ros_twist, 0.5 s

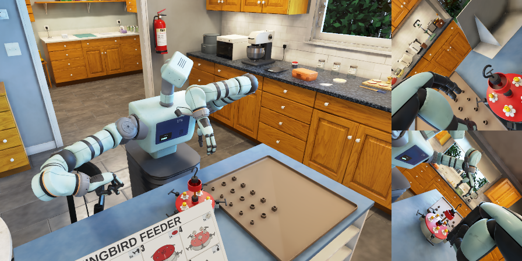R 481 -406 200, 0 43 -90, 0 90 43, 0, tips 18 37 68, 15 39 104, 5 37 63. L 466 -49 234, 0 0 -100, -100 7 0, 50, tips 13 -8 105, 20 -71 105, 6 -71 105. Base. Camera 1172 -576 752, -74 50 -45, 57 82 -1

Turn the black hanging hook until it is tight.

finished: true
